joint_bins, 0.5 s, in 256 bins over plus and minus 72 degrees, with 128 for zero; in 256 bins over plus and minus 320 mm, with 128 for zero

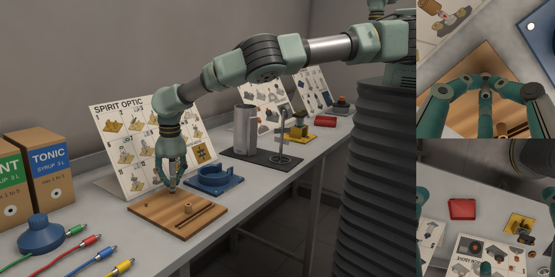R joints -18 128 21 111 -84 91 93, 394 -380 372, 0 0 -100, 0 100 0, 142, tips 0 -82 147, 71 41 147, -71 41 147. L joints 81 69 -116 52 -89 72 -128, 419 667 47, 1 0 -100, 6 -100 0, 9, tips 0 12 147, 11 -6 148, -11 -7 147. Torso joints 479. Base. Camera -298 1084 458, 75 -58 -32, -61 -79 -1

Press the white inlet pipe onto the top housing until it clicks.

128 128 128 128 128 128 128 255 128 128 128 128 128 128 128 128 128 128 128 128 128 128 128 128 0 128 125 126 124 131 125 132 131 125 128 128 128 128
